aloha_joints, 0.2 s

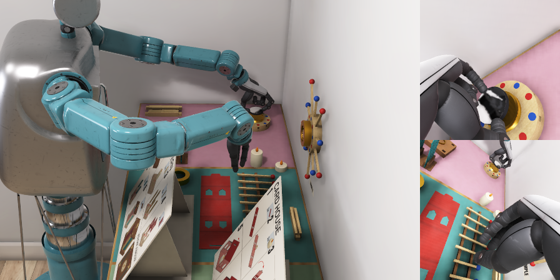R joints 118 65 -115 103 118 -50 -37, 491 -269 191, -1 0 -100, 45 89 0, 12, tips 15 33 125, 21 60 125, 4 60 125. L joints 67 30 -60 66 37 -60 41, 673 249 49, 0 0 -100, -100 -9 0, 29, tips 16 -17 107, 16 -77 108, 6 -45 64. Torso joints 288. Base. Camera 191 -1539 1067, 15 84 -52, 99 -17 1
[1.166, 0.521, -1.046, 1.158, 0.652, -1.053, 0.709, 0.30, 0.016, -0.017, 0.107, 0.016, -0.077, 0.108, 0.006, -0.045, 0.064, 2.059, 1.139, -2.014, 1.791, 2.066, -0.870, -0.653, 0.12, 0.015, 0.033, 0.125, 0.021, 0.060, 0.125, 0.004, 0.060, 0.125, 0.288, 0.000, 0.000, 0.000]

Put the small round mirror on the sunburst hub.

[1.160, 0.517, -1.047, 1.150, 0.647, -1.044, 0.709, 0.14, 0.017, -0.021, 0.106, 0.017, -0.073, 0.107, 0.006, -0.045, 0.064, 2.058, 1.138, -2.014, 1.791, 2.066, -0.870, -0.653, 0.13, 0.015, 0.033, 0.125, 0.021, 0.060, 0.125, 0.004, 0.060, 0.125, 0.288, 0.000, 0.000, 0.000]
